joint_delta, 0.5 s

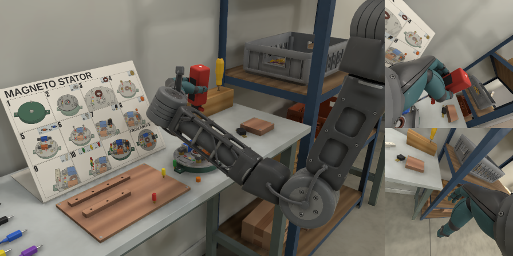R joints 82 30 -107 131 35 -89 107, 384 -31 109, 0 0 -100, 100 0 0, 86, tips 15 -4 125, 24 97 125, 6 98 125, -10 40 66. L joints -5 16 46 106 89 -71 25, 468 453 218, 45 -89 -12, -89 -46 4, 35, tips 7 -23 123, 21 -72 126, 5 -75 127, -12 -78 122. Torso joints 407. Base. Camera -473 733 529, 88 -25 -41, -27 -96 1

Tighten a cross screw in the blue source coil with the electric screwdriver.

R500499500499500500500499t500500500i501500500m500500500r500500500 L500502500501499499508485t510457480i499526492m500516495r500508498 B500500500
